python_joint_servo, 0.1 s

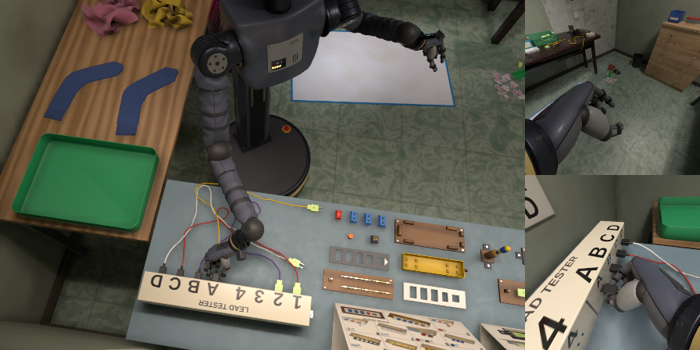R joints 25 13 -2 74 -38 -89 133, 585 -476 56, 53 -35 -77, -56 -82 -2, 6, tips 13 33 124, 15 63 125, 7 45 63, -10 43 56, -22 42 51. L joints -29 33 47 144 5 -105 108, 285 559 247, 57 25 -78, 40 -92 0, 21, tips 15 -22 124, 16 -73 126, 7 -43 74, -10 -41 66, -22 -39 60. Torso joints 733. Base. Camera 825 -459 1383, -35 20 -92, 45 89 2
right.servo_j([0.432, 0.229, -0.027, 1.289, -0.662, -1.550, 2.316])
right.gripper.move(0.006)
right.move_thumb(0.013, 0.033, 0.124)
right.move_index(0.015, 0.063, 0.125)
right.move_middle(0.007, 0.045, 0.063)
right.move_ring(-0.010, 0.043, 0.056)
right.move_little(-0.022, 0.042, 0.051)
left.servo_j([-0.508, 0.580, 0.815, 2.508, 0.096, -1.837, 1.877])
left.gripper.move(0.021)
left.move_thumb(0.015, -0.022, 0.124)
left.move_index(0.016, -0.073, 0.126)
left.move_middle(0.007, -0.043, 0.074)
left.move_ring(-0.010, -0.041, 0.066)
left.move_little(-0.022, -0.039, 0.060)
torso.move(0.733)
base.move(0.000, 0.000, 0.000)

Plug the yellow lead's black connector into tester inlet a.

right.servo_j([0.434, 0.230, -0.026, 1.285, -0.662, -1.543, 2.317])
right.gripper.move(0.000)
right.move_thumb(0.015, 0.038, 0.123)
right.move_index(0.016, 0.058, 0.124)
right.move_ring(-0.011, 0.043, 0.056)
right.move_little(-0.021, 0.041, 0.052)
left.servo_j([-0.505, 0.583, 0.810, 2.507, 0.093, -1.840, 1.879])
left.gripper.move(0.022)
left.move_thumb(0.016, -0.022, 0.125)
left.move_index(0.016, -0.072, 0.126)
left.move_middle(0.006, -0.043, 0.074)
left.move_little(-0.021, -0.039, 0.060)
